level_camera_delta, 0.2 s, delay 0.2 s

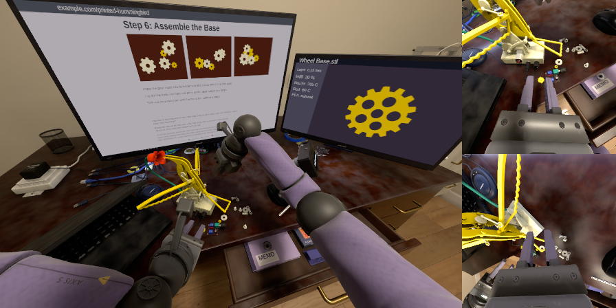R -35 309 357, -41 89 20, 81 25 54, 17. L -84 352 202, 13 49 86, 94 23 -27, 18. Head -15 34. Camera 422, 0 57 82, 100 0 0

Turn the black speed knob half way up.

done
